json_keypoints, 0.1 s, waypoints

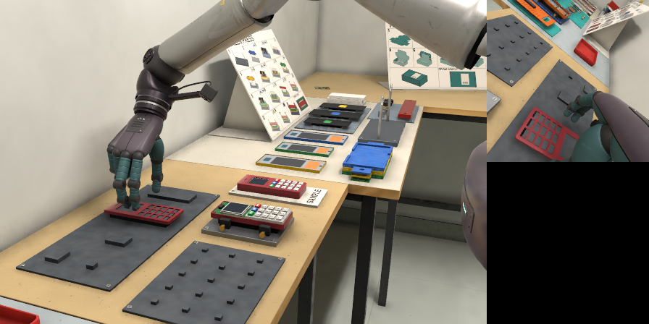R 662 -29 46, 0 1 -100, 0 100 1, 65, tips 15 7 125, 24 88 126, 6 87 125, -10 40 66, -21 39 59. Base. Camera 195 695 385, 35 -88 -31, -93 -37 1
{"arm": {"points": [663.0, -29.4, 166.3, 662.4, -71.2, 46.0, 662.5, 13.8, 46.5], "thumb": [14.8, 7.2, 124.6], "index": [23.7, 87.8, 125.8], "middle": [6.1, 86.5, 125.3], "ring": [-10.0, 40.3, 65.6], "little": [-21.4, 39.4, 59.4]}, "base": [0.0, 0.0, 0.000]}

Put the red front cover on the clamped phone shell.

{"arm": {"points": [663.6, -29.1, 165.6, 662.9, -72.1, 45.3, 663.9, 15.3, 45.8], "thumb": [14.8, 5.9, 124.7], "index": [23.7, 86.9, 125.8], "middle": [6.1, 87.9, 125.3], "ring": [-10.0, 40.1, 66.6], "little": [-20.7, 38.7, 58.7]}, "base": [0.1, -0.3, 0.000]}
